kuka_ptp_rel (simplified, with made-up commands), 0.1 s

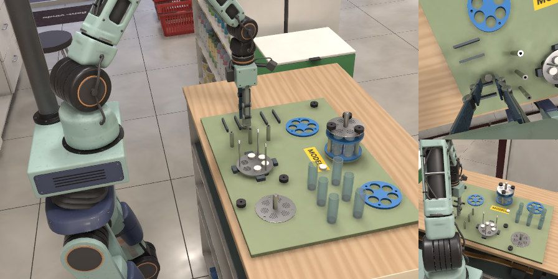R joints -30 36 -8 109 9 35 18, 461 185 56, 0 0 -100, -4 -100 0, 34. Torso joints 438. Base. Camera 148 -1032 832, 13 82 -56, 98 -20 -7

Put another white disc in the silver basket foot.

PTP_REL {A1 0.06, A2 0.32, A3 0.07, A4 -0.01, A5 0.06, A6 -0.31, A7 -0.05}
